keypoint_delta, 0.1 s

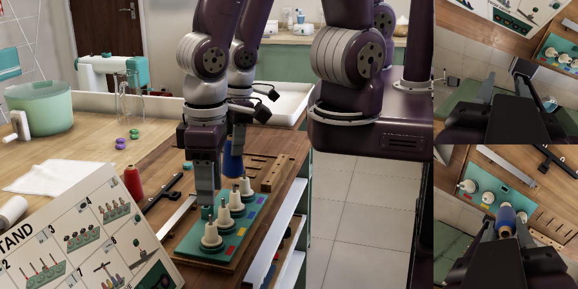R 20 446 1075, -11 99 -4, -34 0 94, 42. L -29 368 706, -1 100 0, 19 0 98, 46. Base. Camera 650, -2 38 93, 100 4 0

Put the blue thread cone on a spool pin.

R500508497499499510505500491 L499500500 B500500500
